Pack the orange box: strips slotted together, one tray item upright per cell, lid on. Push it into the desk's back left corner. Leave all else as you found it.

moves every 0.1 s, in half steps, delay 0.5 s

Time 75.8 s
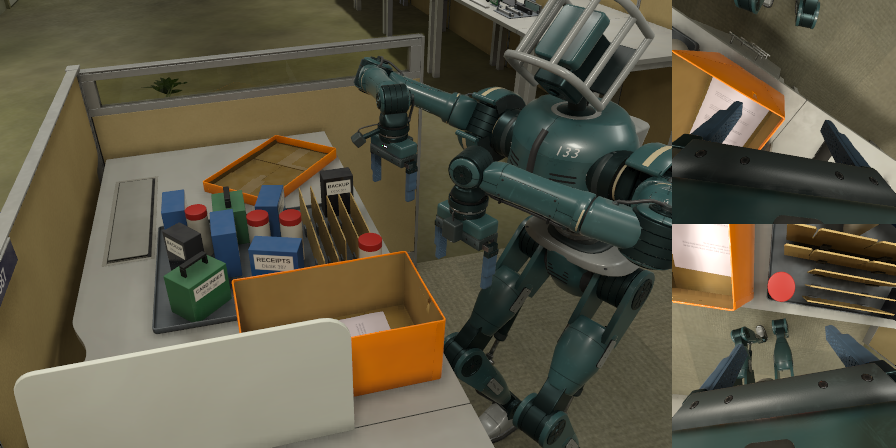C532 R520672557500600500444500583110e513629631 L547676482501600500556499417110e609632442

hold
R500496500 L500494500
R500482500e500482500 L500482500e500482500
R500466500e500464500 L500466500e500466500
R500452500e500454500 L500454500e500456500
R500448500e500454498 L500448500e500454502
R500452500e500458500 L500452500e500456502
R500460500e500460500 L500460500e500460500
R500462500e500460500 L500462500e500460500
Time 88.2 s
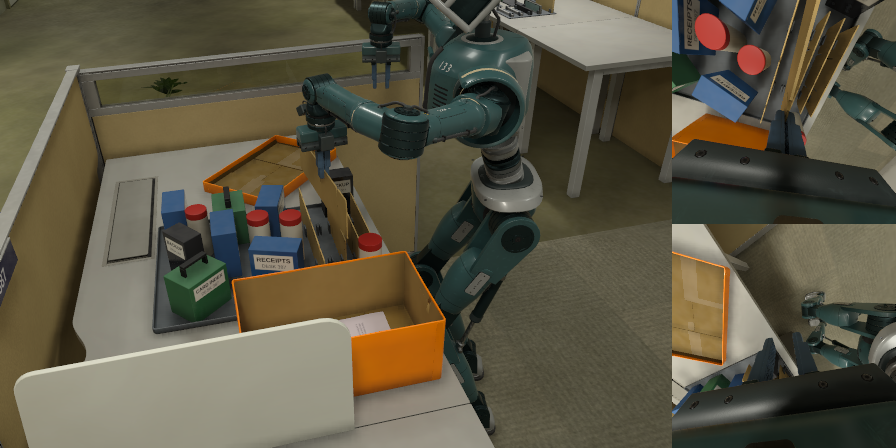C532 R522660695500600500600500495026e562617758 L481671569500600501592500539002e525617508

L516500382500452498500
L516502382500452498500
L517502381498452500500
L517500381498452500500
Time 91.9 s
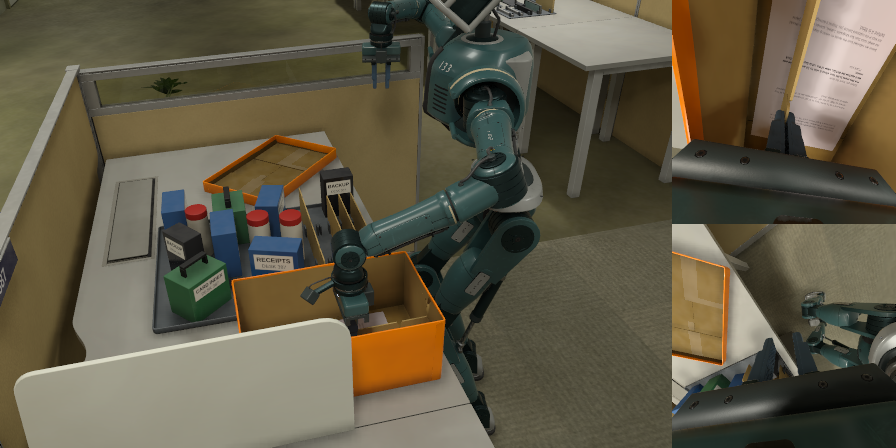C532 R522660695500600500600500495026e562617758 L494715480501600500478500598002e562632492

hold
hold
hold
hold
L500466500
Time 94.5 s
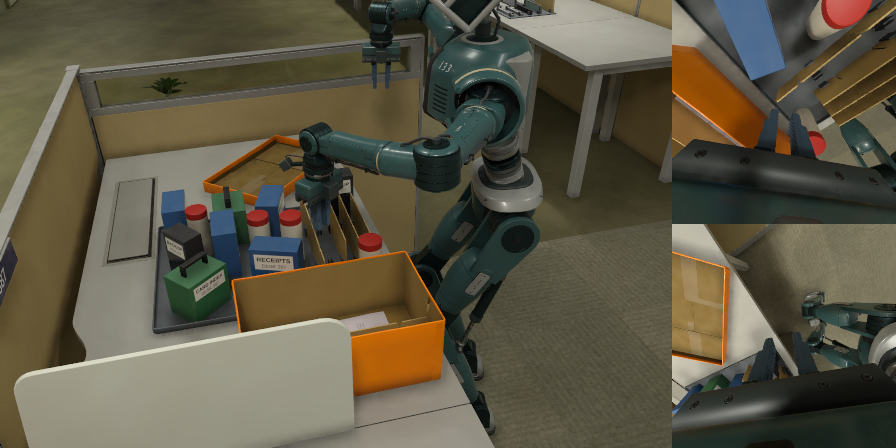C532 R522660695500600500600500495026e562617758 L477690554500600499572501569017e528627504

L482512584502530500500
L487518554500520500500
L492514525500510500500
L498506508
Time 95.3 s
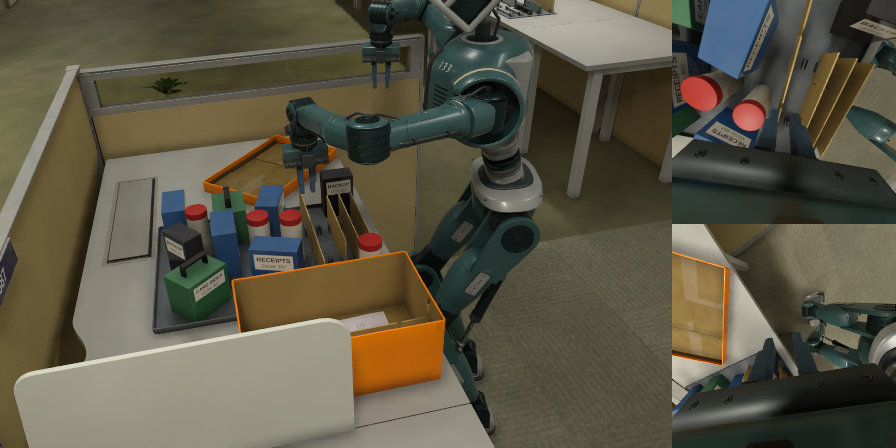C532 R522660695500600500600500495026e562617758 L468692594500600499597501523017e504627530

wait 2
L500520500502502500500
L500544500
L502562500
L500570500
L500570500e496524509
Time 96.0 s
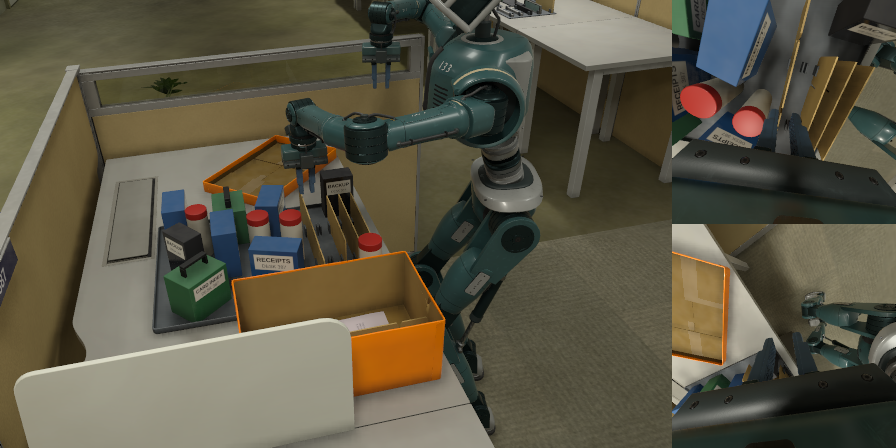C532 R522660695500600500600500495026e562617758 L467693595500600499598501521017e504628530

L500564500e495522511
L500546500
L502528500
L500512500
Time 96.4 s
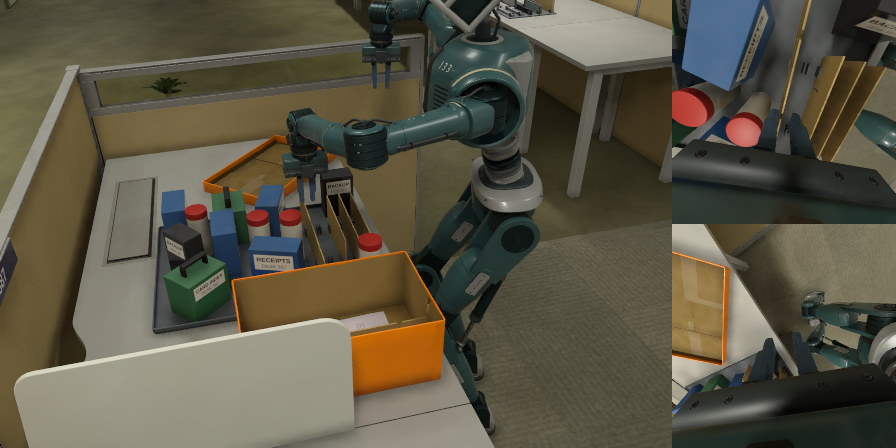C532 R522660695500600500600500495026e562617758 L467701595499600500598501521017e504632531

hold
L500500500500500498500
L500500500500500498483
hold
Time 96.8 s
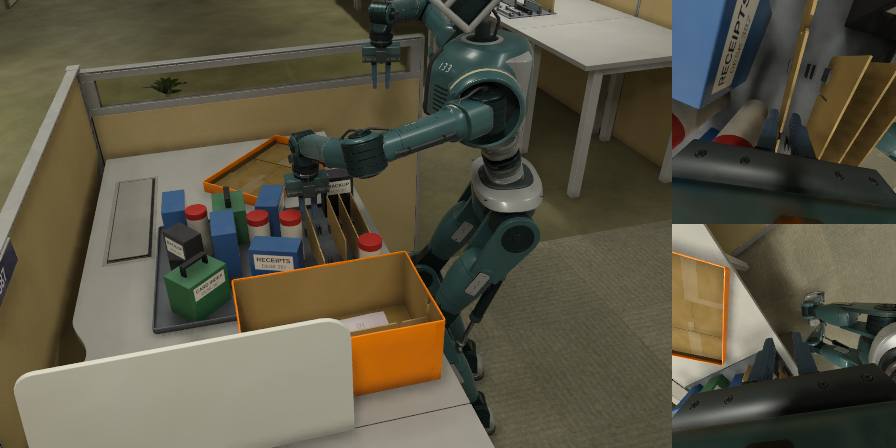C532 R522660695500600500600500495026e562617758 L468715595500600500598501520017e503638533

hold
hold
hold
hold
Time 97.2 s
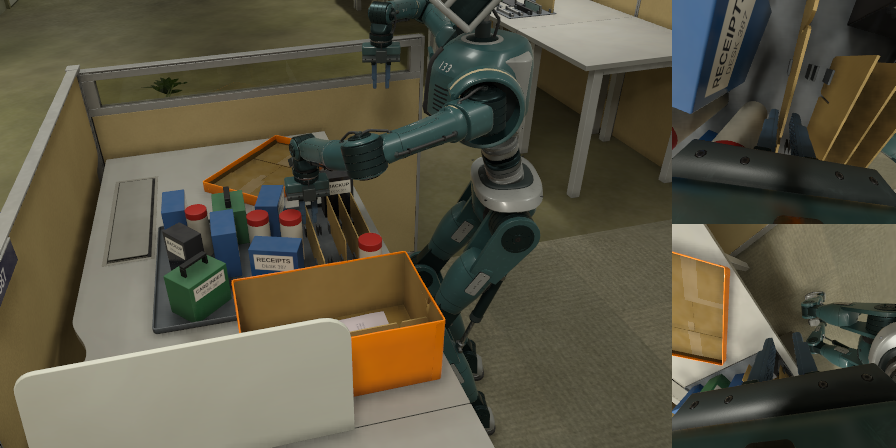C532 R522660695500600500600500495026e562617758 L468716595500600500598500521016e503638533

hold
hold
L500466500
L500432500
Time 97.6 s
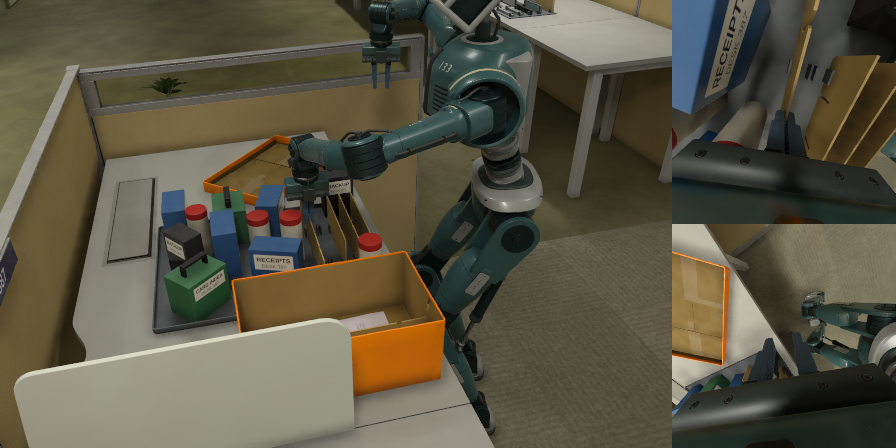C532 R522660695500600500600500495026e562617758 L468716595500600500598500521002e503638533

L500412500
L500408500
L500402500
L500402498
L499404496500498500500
L501408488500494500500
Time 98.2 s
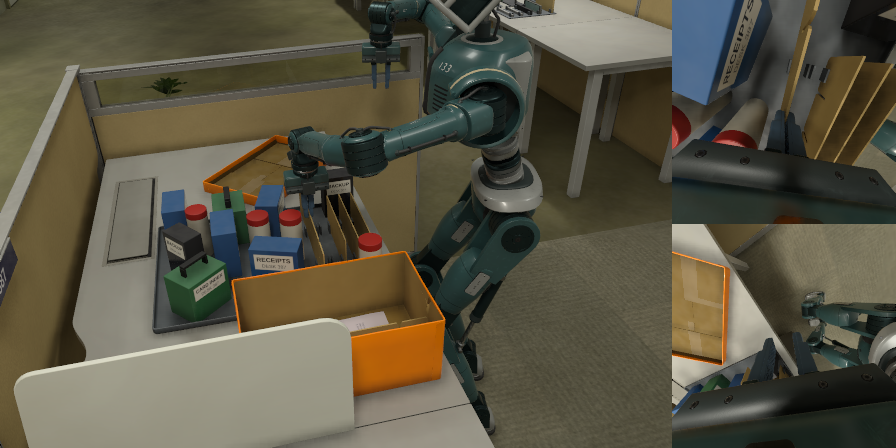C532 R522660695500600500600500495026e562617758 L468707595500600500598500521002e504633531

L504426456500482500500e526462467
L506448423500468500500
L508474397500456500500
L511492385500450498500
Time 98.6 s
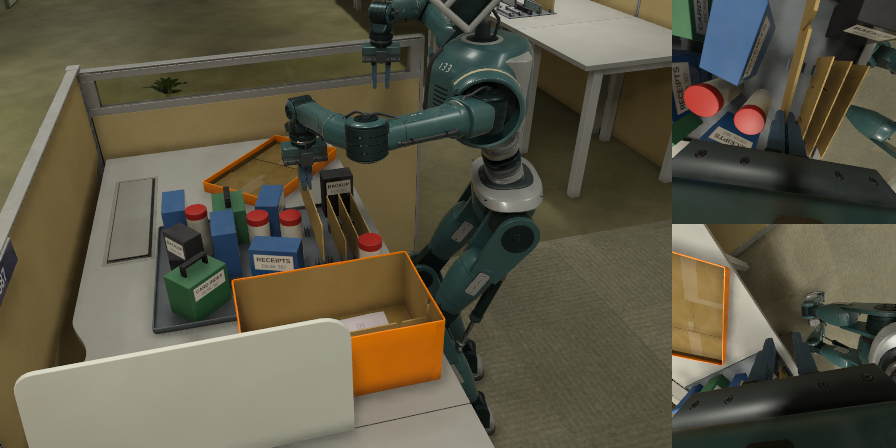C532 R522660695500600500600500495026e562617758 L467686595500600500598500521002e505623529

L512500382500448498500
L510500381498446500500
L510500381498446500500
L510502381500446500500
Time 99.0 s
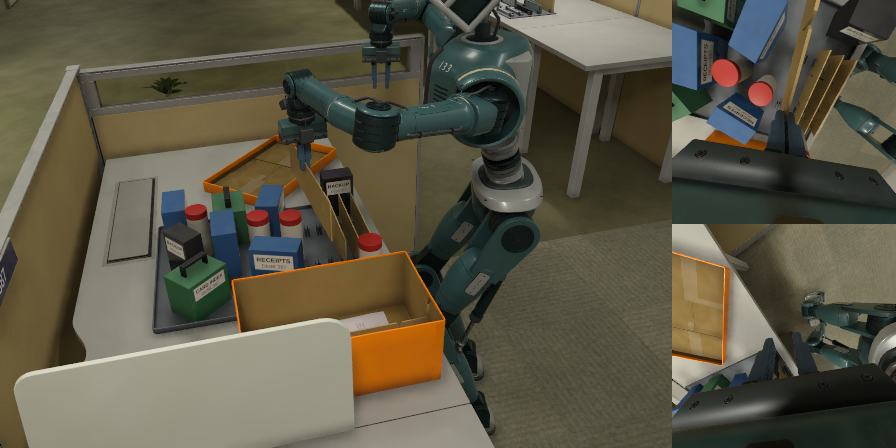C532 R522660695500600500600500495026e562617758 L468671583499600501593500538002e513618519

L511502379500444500500e565510460
L510500381499446498500e561506467
L510498381498446500500
L510500381500446500500
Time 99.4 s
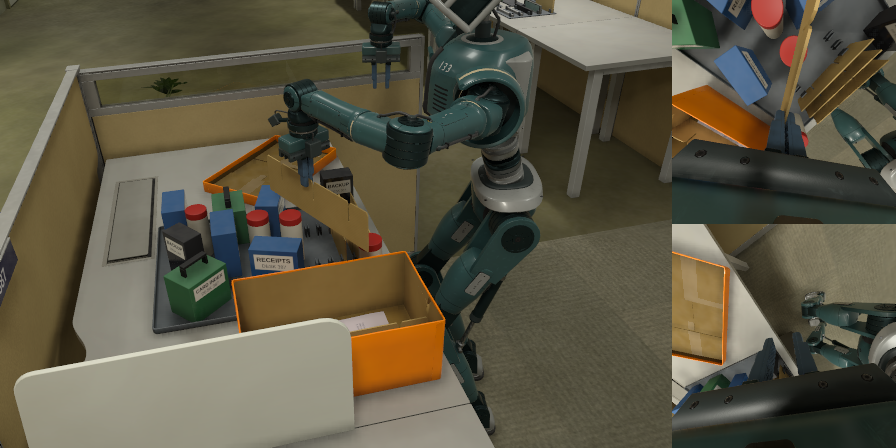C532 R522660695500600500600500495026e562617758 L470671561500600501574500567002e524621508

L510500381500448500500
L509504387498452500500
L507512413498464500500
L505518444500476500500
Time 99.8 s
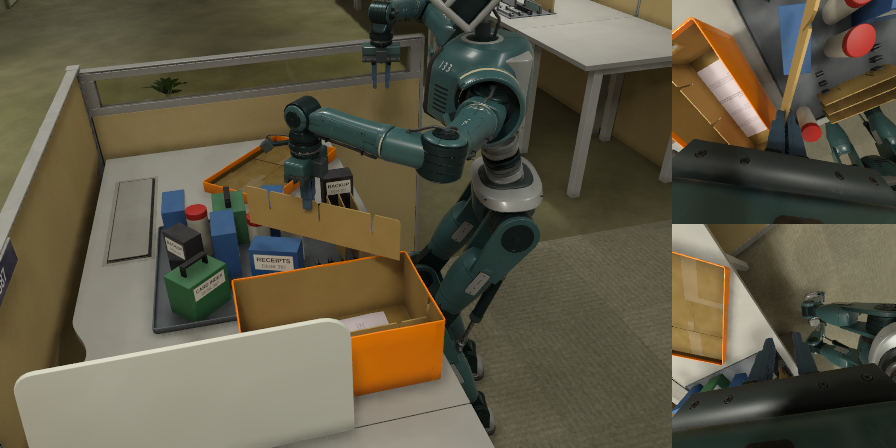C532 R522660695500600500600500495026e562617758 L473671532500600500536500593002e541624497

L503514472500488500500
L500506490
L499500498498500500500
L500500500
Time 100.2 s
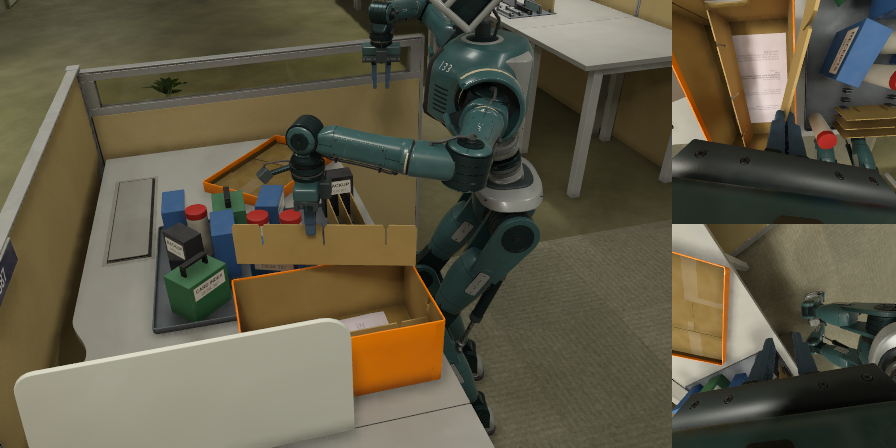C532 R522660695500600500600500495026e562617758 L475672507500600500499500600002e549626495

hold
hold
hold
L500512502502500500500
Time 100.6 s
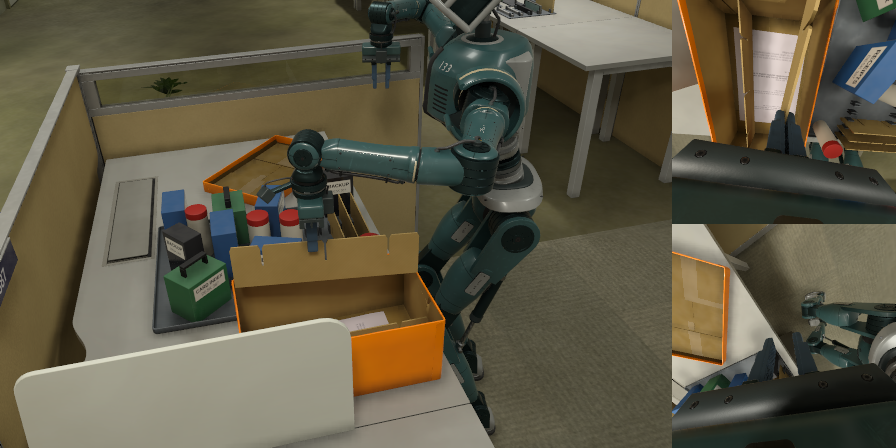C532 R522660695500600500600500495026e562617758 L476674501500600500492500600002e550627494

L500526502
L502540500502498500500
L500548498502494500500
L501552496500486498500
